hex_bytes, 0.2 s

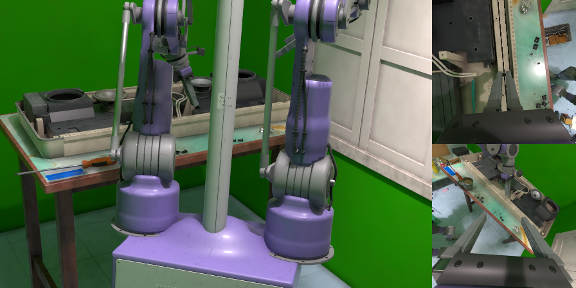R 209 391 1682, -65 63 43, 38 -22 90, 80. L -53 630 1875, 33 93 17, 47 -1 -88, 7. Camera 740, 1 38 92, 100 -3 0

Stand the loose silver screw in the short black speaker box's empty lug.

8008008008008008000008536668A0800800800FFF
